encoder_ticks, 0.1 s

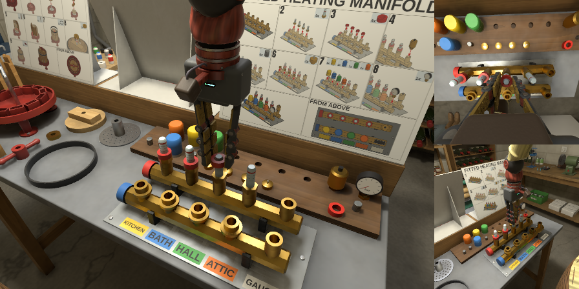R joints 29 10 38 97 0 35 -14, 476 -249 998, 0 0 -100, -26 -96 0, 27. Torso joints 325. Base. Camera 86 -332 1322, 78 17 -60, 21 -98 -2
2382,2166,2483,3146,2049,2442,1887,27,325,0,0,2048

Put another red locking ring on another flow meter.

2382,2171,2486,3144,2048,2436,1887,18,325,0,0,2048
